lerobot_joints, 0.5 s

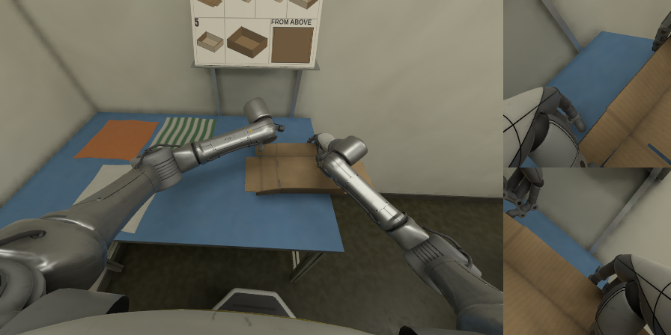R joints 27 34 -34 99 16 -55 36, 723 -216 832, 26 6 -96, 94 21 27, 69, tips 9 -10 133, 26 103 137, 7 47 80, -11 44 71. L joints 57 20 -57 80 35 -77 53, 728 3 847, -14 3 -99, -97 18 14, 28, tips 15 -20 122, 17 -81 124, 7 -47 81, -11 -43 71. Torso joints 720. Base. Head 5 50. Camera 133 6 1414, 64 6 -77, 9 -100 0
{"right_j1.pos": 27.2, "right_j2.pos": 33.8, "right_j3.pos": -33.7, "right_j4.pos": 99.0, "right_j5.pos": 15.5, "right_j6.pos": -55.4, "right_j7.pos": 35.6, "right_grip.pos": 66, "right_thumb_x.pos": 8.7, "right_thumb_y.pos": -10.1, "right_thumb_z.pos": 133.0, "right_index_x.pos": 25.7, "right_index_y.pos": 103.0, "right_index_z.pos": 136.6, "right_middle_x.pos": 6.7, "right_middle_y.pos": 46.8, "right_middle_z.pos": 80.3, "right_ring_x.pos": -10.9, "right_ring_y.pos": 43.9, "right_ring_z.pos": 71.1, "left_j1.pos": 57.3, "left_j2.pos": 19.8, "left_j3.pos": -57.0, "left_j4.pos": 80.3, "left_j5.pos": 35.2, "left_j6.pos": -76.8, "left_j7.pos": 53.3, "left_grip.pos": 27, "left_thumb_x.pos": 14.6, "left_thumb_y.pos": -19.5, "left_thumb_z.pos": 122.4, "left_index_x.pos": 16.7, "left_index_y.pos": -81.2, "left_index_z.pos": 123.7, "left_middle_x.pos": 6.8, "left_middle_y.pos": -47.1, "left_middle_z.pos": 80.6, "left_ring_x.pos": -11.0, "left_ring_y.pos": -43.0, "left_ring_z.pos": 71.4, "t1.pos": 719.9, "forward.pos": 0.0, "left.pos": 0.0, "turn_left.pos": 0.0, "pan.pos": 4.9, "tilt.pos": 49.9}

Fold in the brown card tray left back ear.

{"right_j1.pos": 26.9, "right_j2.pos": 33.6, "right_j3.pos": -33.6, "right_j4.pos": 98.9, "right_j5.pos": 14.9, "right_j6.pos": -54.8, "right_j7.pos": 35.8, "right_grip.pos": 60, "right_thumb_x.pos": 8.3, "right_thumb_y.pos": -9.9, "right_thumb_z.pos": 133.2, "right_index_x.pos": 25.3, "right_index_y.pos": 87.2, "right_index_z.pos": 136.2, "right_middle_x.pos": 6.8, "right_middle_y.pos": 46.8, "right_middle_z.pos": 79.7, "right_ring_x.pos": -10.9, "right_ring_y.pos": 43.9, "right_ring_z.pos": 71.2, "left_j1.pos": 57.4, "left_j2.pos": 19.7, "left_j3.pos": -57.0, "left_j4.pos": 80.2, "left_j5.pos": 35.2, "left_j6.pos": -76.8, "left_j7.pos": 53.2, "left_grip.pos": 27, "left_thumb_x.pos": 14.5, "left_thumb_y.pos": -19.9, "left_thumb_z.pos": 122.4, "left_index_x.pos": 16.3, "left_index_y.pos": -81.3, "left_index_z.pos": 123.8, "left_middle_x.pos": 7.5, "left_middle_y.pos": -47.1, "left_middle_z.pos": 80.1, "left_ring_x.pos": -11.0, "left_ring_y.pos": -43.0, "left_ring_z.pos": 71.4, "t1.pos": 719.7, "forward.pos": -0.2, "left.pos": 0.0, "turn_left.pos": 0.0, "pan.pos": 5.0, "tilt.pos": 49.9}
